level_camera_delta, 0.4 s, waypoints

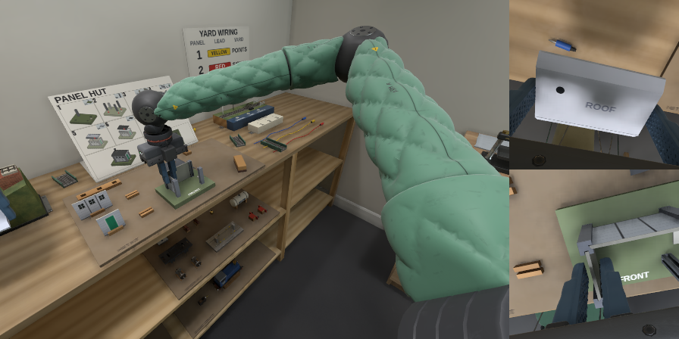R -250 400 541, 0 100 0, 67 0 74, 14. L -514 321 272, 13 98 -12, 68 0 73, 105. Camera 481, 0 56 83, 100 -1 0

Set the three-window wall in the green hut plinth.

R498477499500502500503 L500500500500500500490
